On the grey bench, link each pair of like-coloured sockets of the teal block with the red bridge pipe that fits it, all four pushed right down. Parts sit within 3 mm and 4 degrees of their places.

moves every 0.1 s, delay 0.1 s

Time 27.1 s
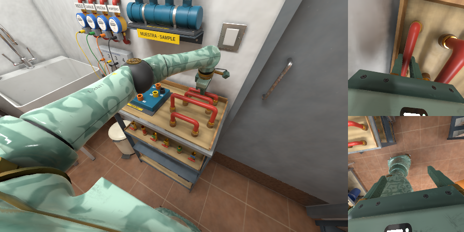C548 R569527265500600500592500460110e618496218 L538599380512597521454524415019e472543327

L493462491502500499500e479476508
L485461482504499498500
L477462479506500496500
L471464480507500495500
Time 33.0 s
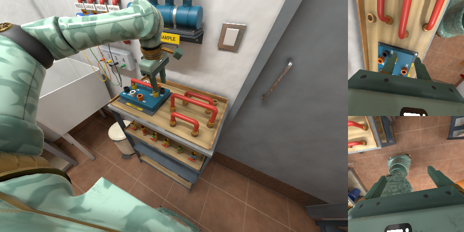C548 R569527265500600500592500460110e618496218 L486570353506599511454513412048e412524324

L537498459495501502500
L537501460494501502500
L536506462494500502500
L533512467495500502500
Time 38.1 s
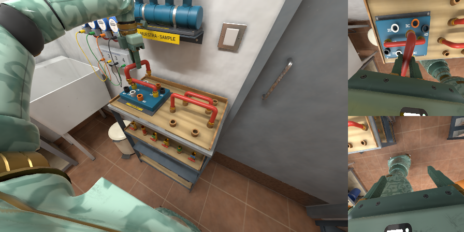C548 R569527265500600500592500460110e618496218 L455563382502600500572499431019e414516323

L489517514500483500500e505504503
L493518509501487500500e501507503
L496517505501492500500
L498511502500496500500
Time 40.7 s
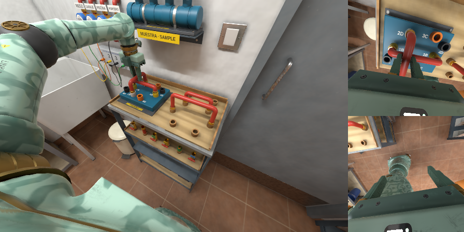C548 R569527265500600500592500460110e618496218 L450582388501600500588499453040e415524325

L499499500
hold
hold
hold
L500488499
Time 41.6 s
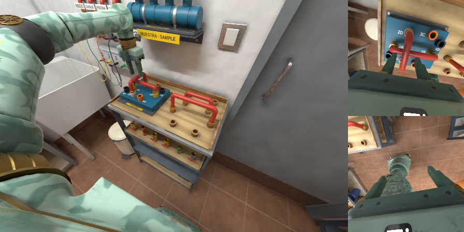C548 R569527265500600500592500460110e618496218 L451574388502600500586499449048e415520324

L528477482500519500500
L531482480500519500500
L534486478500519500500
L537488477500519500500e512489500
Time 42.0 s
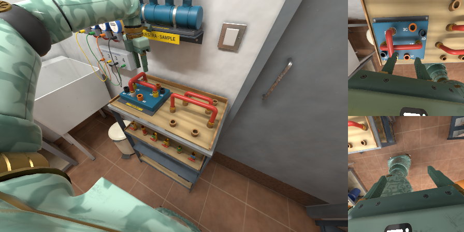C548 R569527265500600500592500460110e618496218 L463564380501600500570499429048e417516324

L539490476500519500500
L540493476500519500500
L541496476499519500500
L542499477499519500500
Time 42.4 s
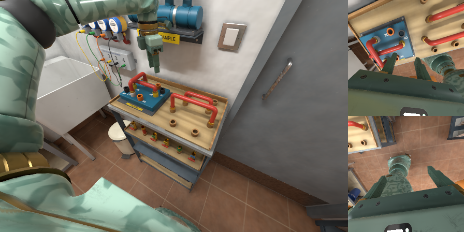C548 R569527265500600500592500460110e618496218 L479560371501600500547500412048e423512325

L543501478500519500500
L542503480500519499500
L541504483500519499500
L538507487500519500500
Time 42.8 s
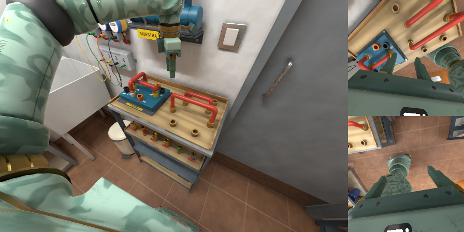C548 R569527265500600500592500460110e618496218 L497560362500600500521500402048e434511327

L536508490500519500500
L534510493500519500500
L531511496500519499500
L528512500500519499500
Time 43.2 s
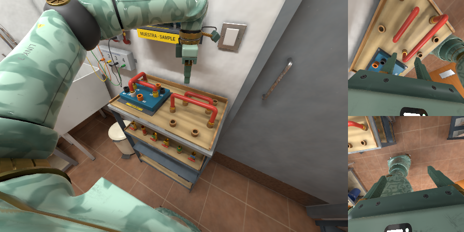C548 R569527265500600500592500460110e618496218 L513564358500600499493499400048e447515328

L526514504500519500500
L523517507501519500500
L520519510501517500500
L513520509501513499500
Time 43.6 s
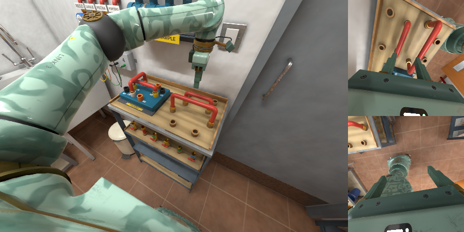C548 R569527265500600500592500460110e618496218 L524570359500600499465499406048e459521329

L507519506500508499500
L502511503
L500504501
L499500500501500500500
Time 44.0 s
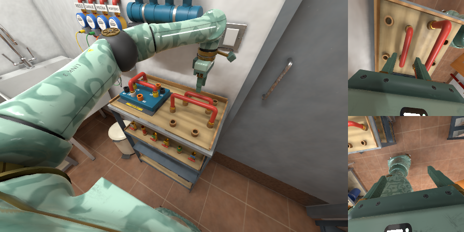C548 R569527265500600500592500460110e618496218 L528577362501600499453499412048e464527328

hold
hold
L500500500
L500501500
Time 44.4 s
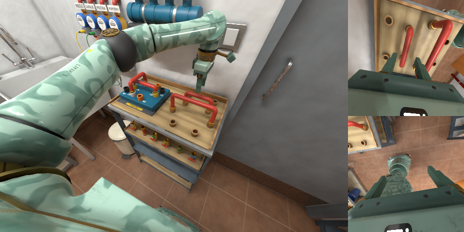C548 R569527265500600500592500460110e618496218 L528578362501600500453500412048e464527329

L500507500
L500515500e500505501
L500522500
L500524500500500500492
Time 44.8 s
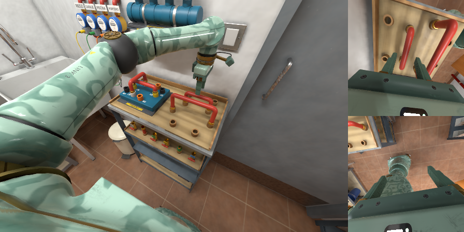C548 R569527265500600500592500460110e618496218 L528582362501600499453500412048e464529329

L500524500
L500520500501500500494
L500513500
L500507500
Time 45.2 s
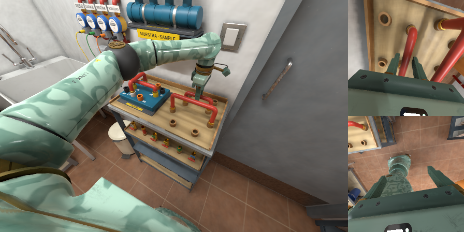C548 R569527265500600500592500460110e618496218 L528592362500600500453500412034e464534329

hold
hold
hold
L499499499500500500466
hold
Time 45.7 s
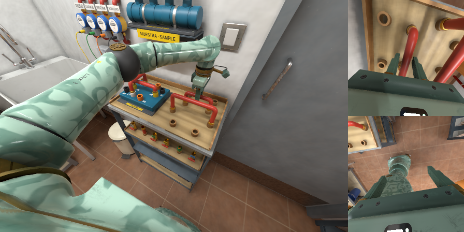C548 R569527265500600500592500460110e618496218 L528593363500600500453500412034e464535329

hold
hold
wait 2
L500486500
L498472499500499500500
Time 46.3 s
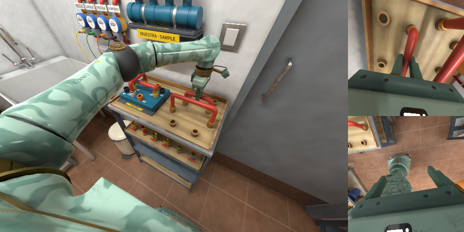C548 R569527265500600500592500460110e618496218 L528593363500600500453500412019e463535330

L490463497501493499500
L479462495501487499500
L466465498501484499500
L458470501502482498500
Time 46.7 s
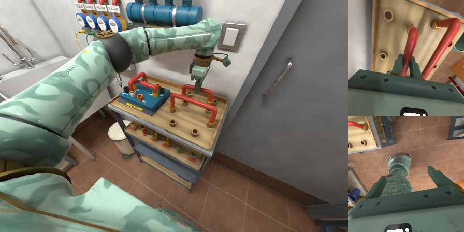C548 R569527265500600500592500460110e618496218 L524580362501600501462502408019e458527330

L452475504502481498500e452479499
L450479507501482499500
L451484509500482499500
L454488512500481499500
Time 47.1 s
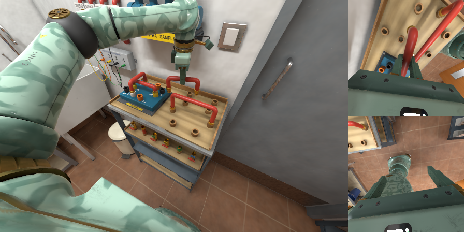C548 R569527264500600500592500460110e618496218 L505569363503600505487505401019e439519329

L458491513499481499500
L463494512499481499500
L468496512499481500500
L471497512498482500500
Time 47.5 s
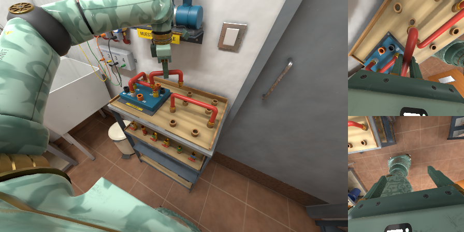C548 R569527264500600500592500460110e618496218 L488565368504600505514504401019e425517327

L474498512498482500500
L477500511499481500500
L479501511499481500500
L481502510499482500500
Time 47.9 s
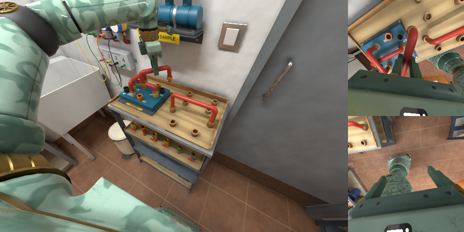C548 R569527264500600500592500460110e618496218 L476565373503600503541502409019e420517325

L483504510498482501500
L485506510498482501500
L486509510499482500500
L488512509499484500500
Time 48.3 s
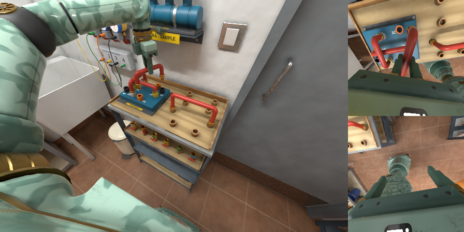C548 R569527264500600500592500460110e618496218 L469567377501600501563500423019e419517325

L491515507499488500500
L495515504500493501500
L498510501
L500504499500499500500
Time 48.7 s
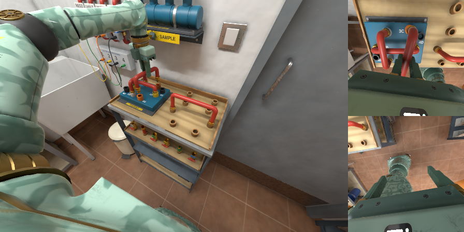C548 R569527264500600500592500460110e618496217 L465573381501600500576499436019e418520325

hold
hold
L500501500
L500503499501499501500
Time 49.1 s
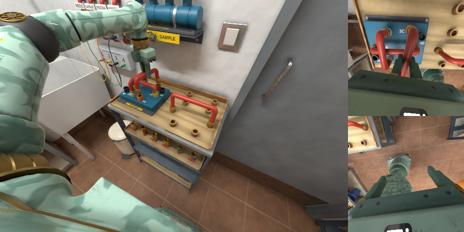C548 R569527264500600500592500460110e618496218 L465574381501600500577499436019e418520326

L500505499
L500505499
L500507499
L500509500e500500500
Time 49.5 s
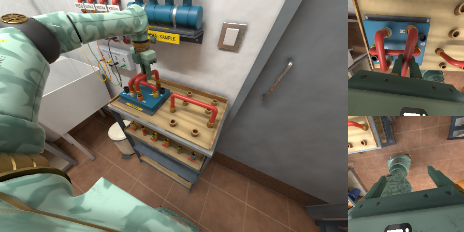C548 R569527264500600500592500460110e618496218 L465576381500600501578501437019e418521326

L500510500
L500511499
L500510499
L500508499
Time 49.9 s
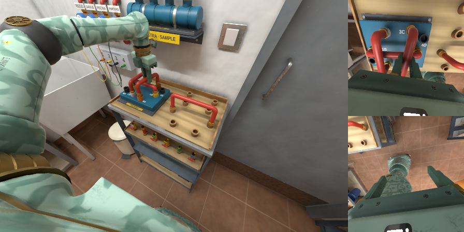C548 R569527265500600500592500460110e618496218 L465581381499600501577501437019e418522326

hold
L500503499
R500500500
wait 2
L500501499
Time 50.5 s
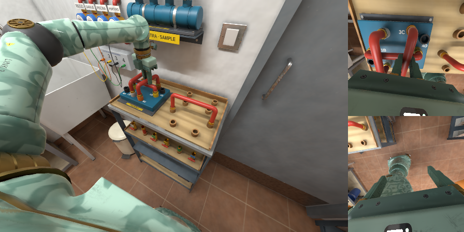C548 R569527265500600500592500460110e618496218 L465582381500600501577501437019e418523326

L500500499500499499529
hold
hold
hold
